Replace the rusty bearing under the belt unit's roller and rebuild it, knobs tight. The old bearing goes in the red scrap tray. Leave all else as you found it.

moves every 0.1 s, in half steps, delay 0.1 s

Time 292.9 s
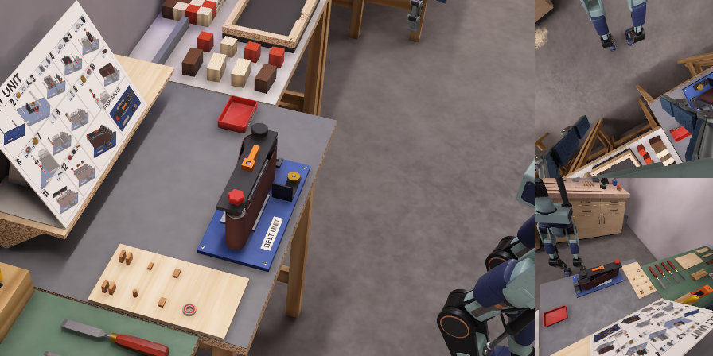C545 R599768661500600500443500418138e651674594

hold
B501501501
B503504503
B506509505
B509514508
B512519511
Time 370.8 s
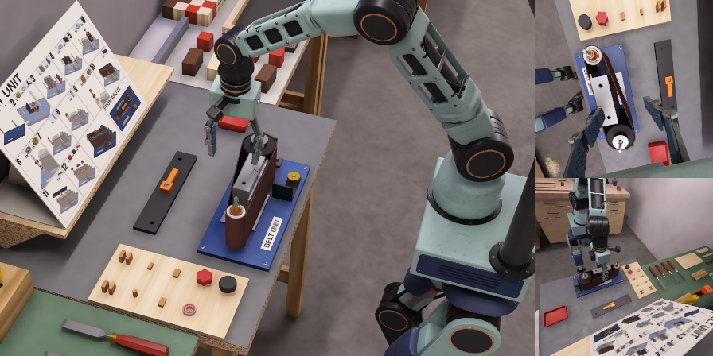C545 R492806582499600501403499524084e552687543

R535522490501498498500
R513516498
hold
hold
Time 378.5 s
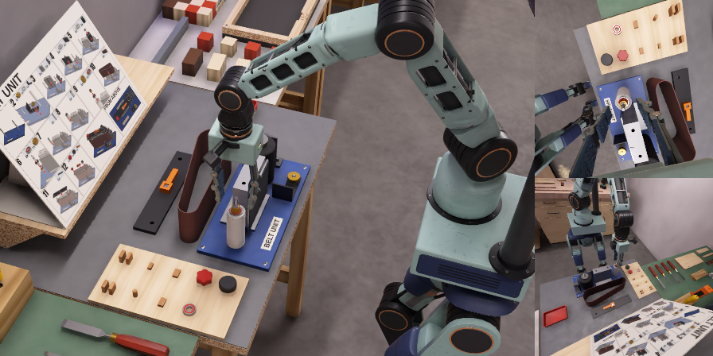C545 R491807551501600501405500530056e558684529

R503538499
R502552501
R500556500
R500546500
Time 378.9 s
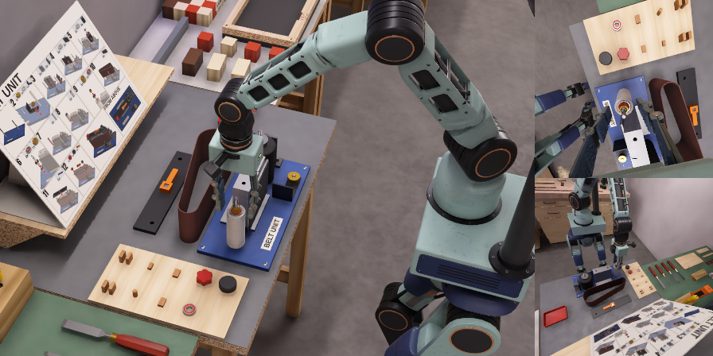C545 R491815551501600501405501530056e555687529

R500530500
hold
R500504500
R500500500
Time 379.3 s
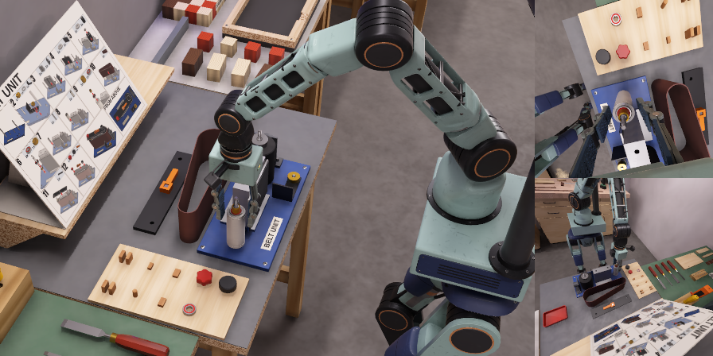C545 R491821551501600501405500530056e551690529

R500500500500500500471
hold
hold
hold
hold
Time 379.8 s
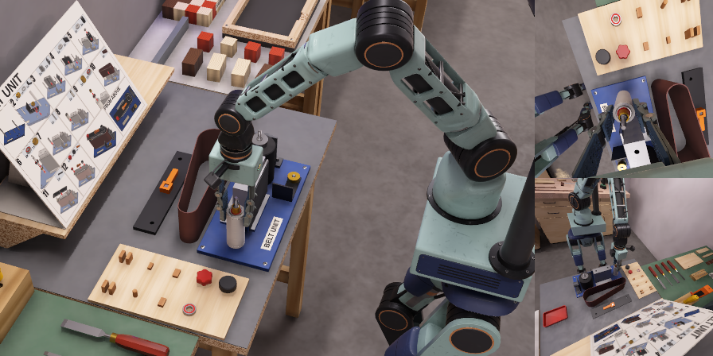C545 R491821551501600501405500530039e551690529

hold
hold
hold
R500480500
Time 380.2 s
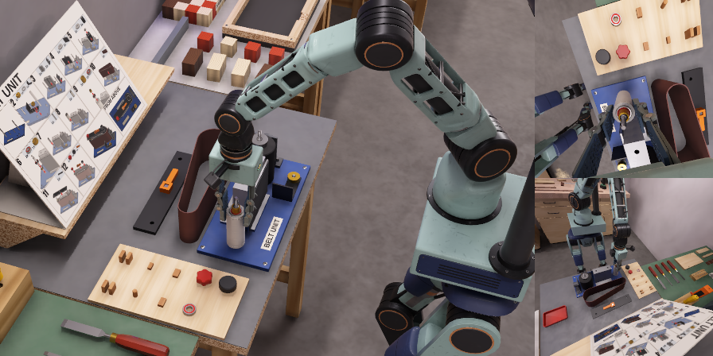C545 R491821551501600501405500530039e551690529

R500456500
R502430501
R502412501
R502402501
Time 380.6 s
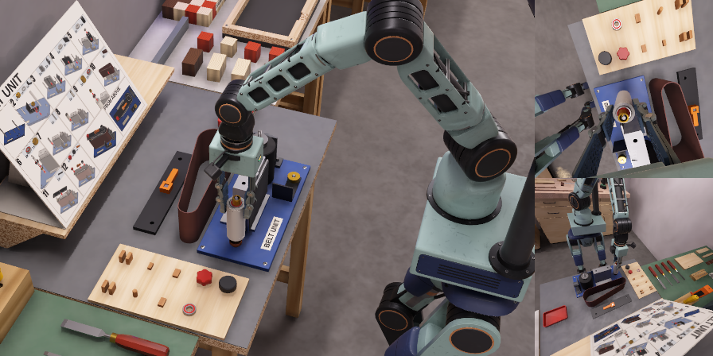C545 R491813551500600501405500530039e556686529

R503404499
R500406500
R497412497
R488436492
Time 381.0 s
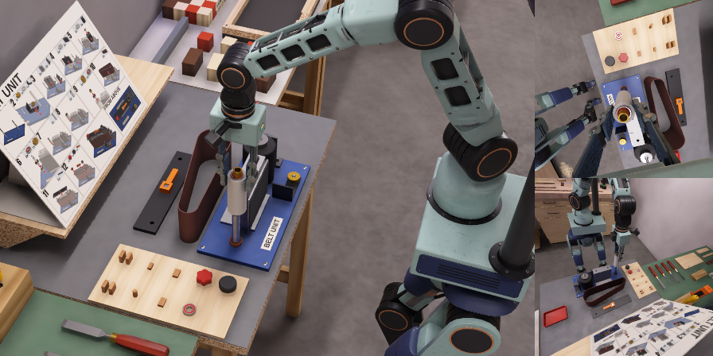C545 R492792551500600501405500530039e566679531

R474466483
R450506467
R431534453
R423550444
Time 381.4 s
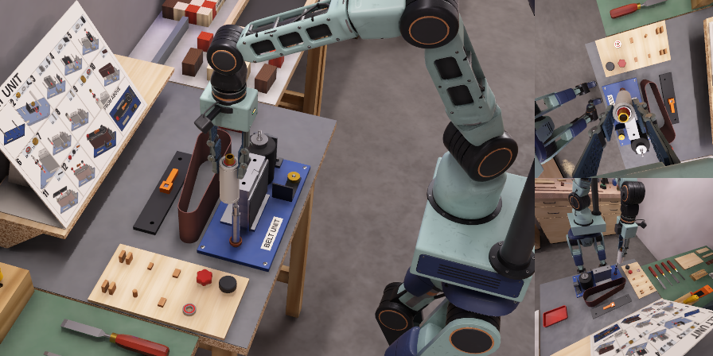C545 R486783547501600501405501530039e565680530

R423554446
R424556448
R422560450
R423564452
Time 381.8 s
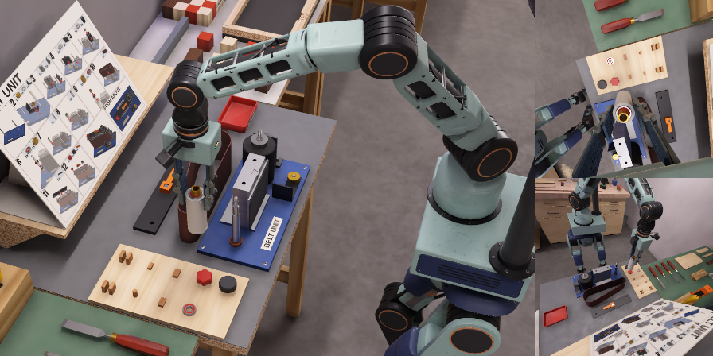C545 R470795535502600501405502530039e549692523

R428570456
R439576462
R452576468
R471562480
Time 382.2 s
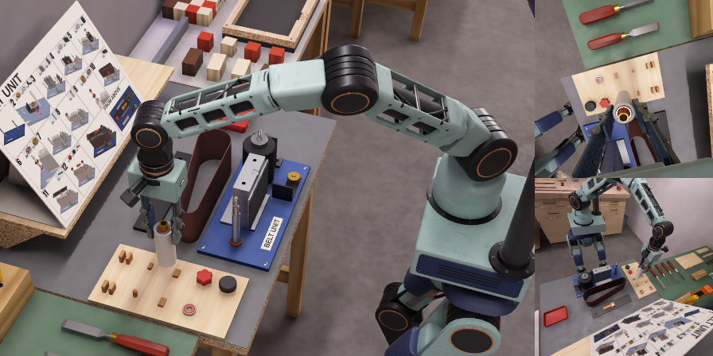C545 R454810525502600501405502530039e535708519

R486542491
R496522499
hold
hold
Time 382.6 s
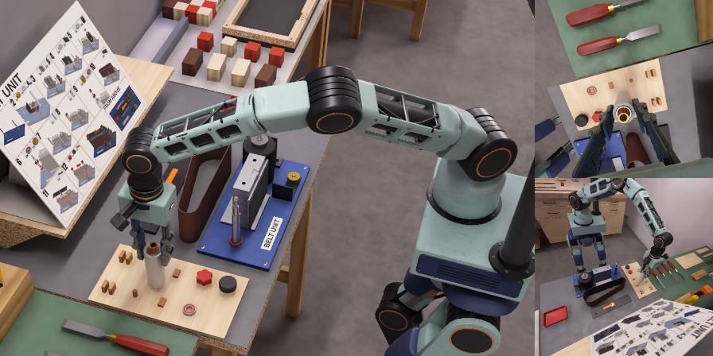C545 R450820522501600501405501530039e531716518

R500498500
hold
R498506499
R498514499
R498518499
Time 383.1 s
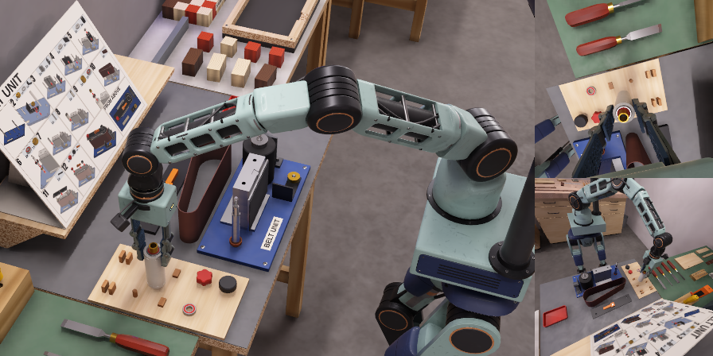C545 R450821522501600501405500530039e531716518

R500516500500500500517
hold
R502502501
hold
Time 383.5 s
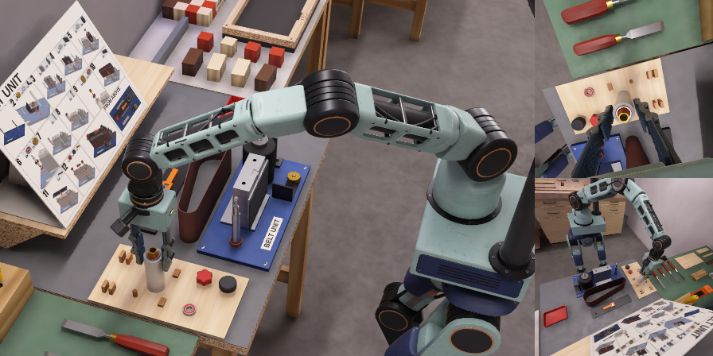C545 R450824522501600501405501530049e530718518

hold
hold
R500478500
R500454500
R500444500
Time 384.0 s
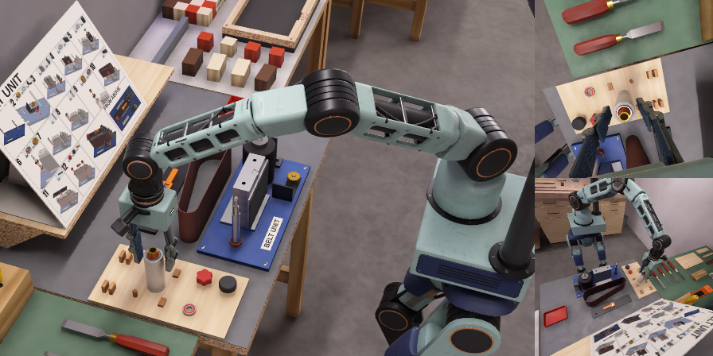C545 R450822522501600501405501530056e530717518

R503448503500500500479
R520452515
R541452530
R560450542
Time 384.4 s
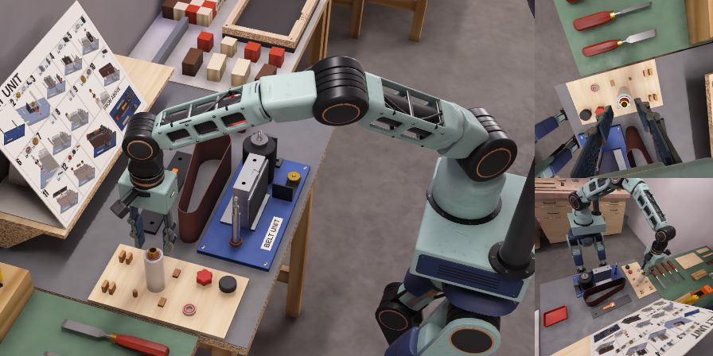C545 R452811524500600501405500530042e534710519

R572450550e559428513
R582452553e565430514
R584456554e565436519
R583462556
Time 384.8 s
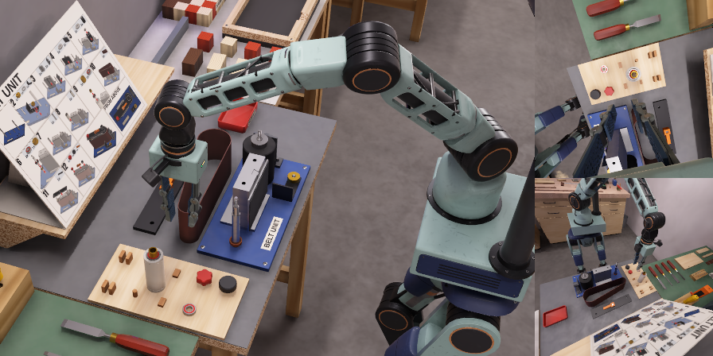C545 R467800534500600500405500530035e547694522

R580470557
R576498552
R569528547
R548560532
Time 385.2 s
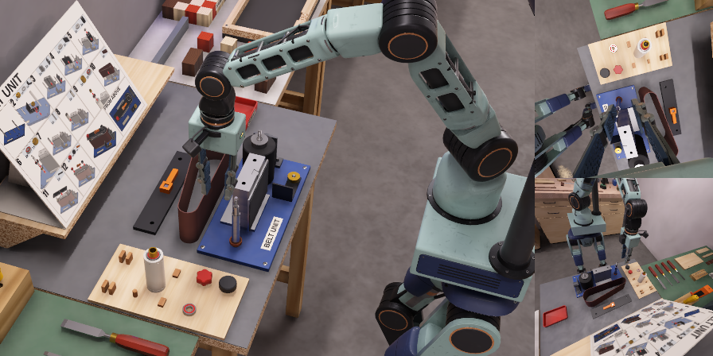C545 R484795546500600500405500530035e560683528

R526578517
R513572504
R504548501500500500500
R501522498
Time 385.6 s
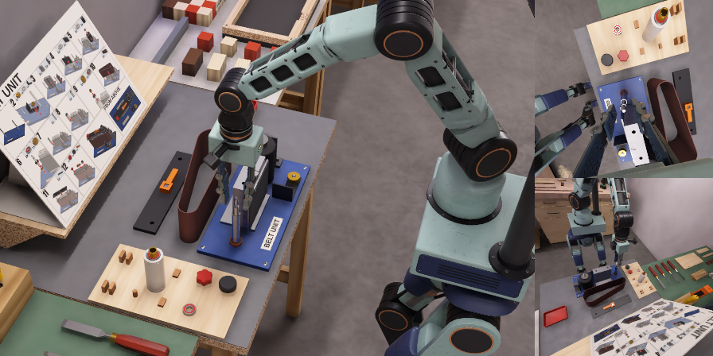C545 R491809551501600501405501530035e557685529

R500508500
hold
hold
R500522500
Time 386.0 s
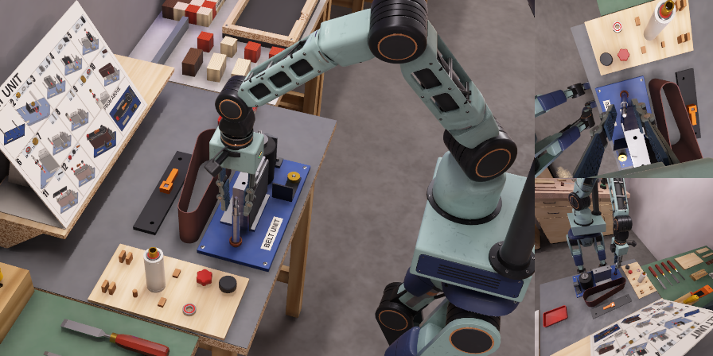C545 R491812551500600500405500530035e556686529

R500544500
R500550500
R500538500
R502522501
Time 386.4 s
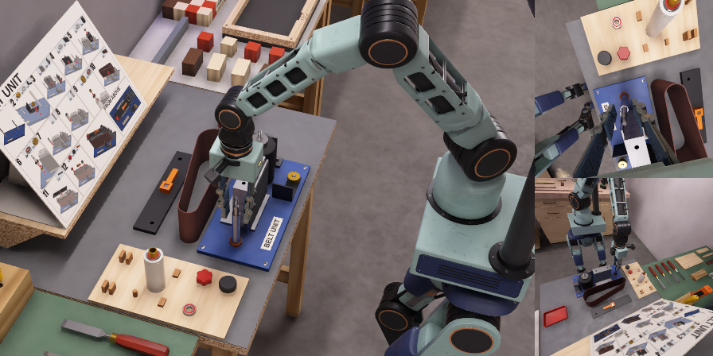C545 R491819551501600500405501530035e552689529

hold
hold
R500498500500500500472
hold
